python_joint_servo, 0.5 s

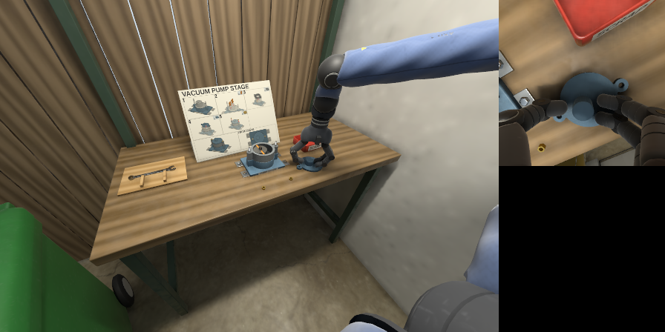R joints 135 54 -136 118 -72 18 -101, 652 -399 12, 0 1 -100, -38 -93 -1, 44, tips 0 -34 158, 15 32 160, -15 32 160. Torso joints 497. Base. Head -13 39. Camera 138 -26 474, 76 -17 -63, -22 -98 0
arm.servo_j([2.356, 0.945, -2.373, 2.060, -1.256, 0.320, -1.767])
arm.gripper.move(0.044)
arm.move_thumb(0.000, -0.034, 0.158)
arm.move_index(0.015, 0.032, 0.160)
arm.move_middle(-0.015, 0.032, 0.160)
torso.move(0.497)
base.move(0.000, 0.000, 0.000)
head.move(-0.223, 0.680)

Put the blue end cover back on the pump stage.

arm.servo_j([2.357, 0.946, -2.372, 2.060, -1.255, 0.319, -1.766])
arm.gripper.move(0.031)
arm.move_thumb(0.000, -0.027, 0.158)
arm.move_index(0.015, 0.026, 0.160)
arm.move_middle(-0.015, 0.025, 0.160)
